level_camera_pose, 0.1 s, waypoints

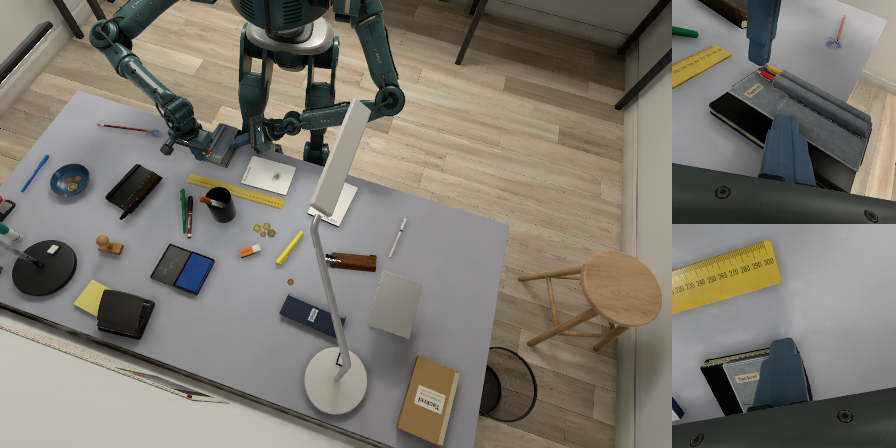R -370 1078 719, 0 100 0, -95 0 32, 0. L -271 1082 771, -92 38 -13, -13 2 99, 0. Base. Camera 1111, 5 91 42, 100 -5 0
R408769430500600500405500532000 L432771443408538487487502599000 B500500500

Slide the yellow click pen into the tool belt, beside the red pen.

R408770430500600500405500532000 L433774443410542487486501599000 B499500500
